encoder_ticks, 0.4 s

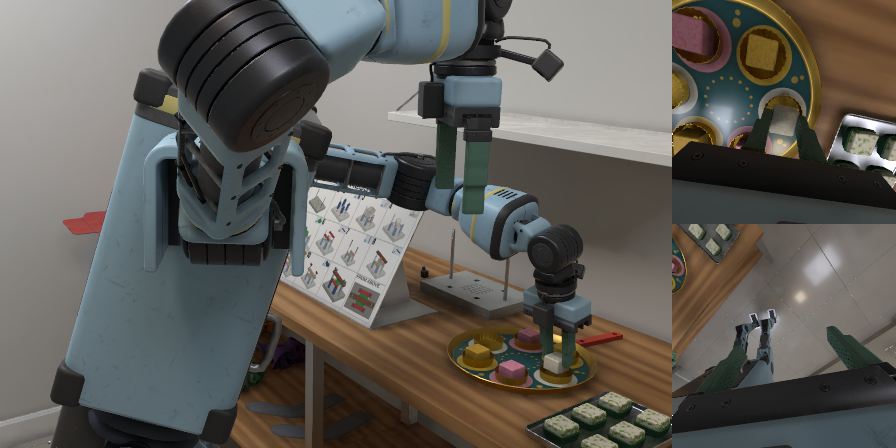R joints 16 121 39 121 -44 99 -133, 290 -320 442, 0 0 -100, 0 -100 0, 110. L joints 98 12 -98 64 75 -76 85, 600 92 49, 15 8 -99, 50 -87 0, 33. Torso joints 470. Base. Camera 89 -1072 603, 9 96 -25, 100 -9 2
2226,3428,2497,3428,1545,3179,539,110,3161,2190,939,2778,2901,1186,3015,33,470,0,0,2048

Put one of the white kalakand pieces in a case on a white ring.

2227,3428,2497,3427,1545,3180,539,110,3158,2184,916,2765,2909,1210,3014,32,470,0,0,2048
